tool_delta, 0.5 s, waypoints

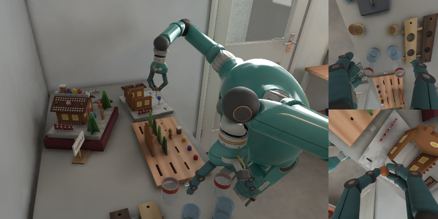R -23 532 1126, -8 100 3, -93 -8 36, 11, tips 0 -14 145, 12 14 146, -12 14 146. L 152 458 404, -1 100 0, -100 -1 -10, 126, tips 0 75 145, 12 -74 147, -12 -74 147. Base. Camera 652, 1 51 86, 100 -3 0

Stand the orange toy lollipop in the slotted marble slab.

R413558532500500495489t500510496i500493497m500494498 L500500500500500500500 B500500500
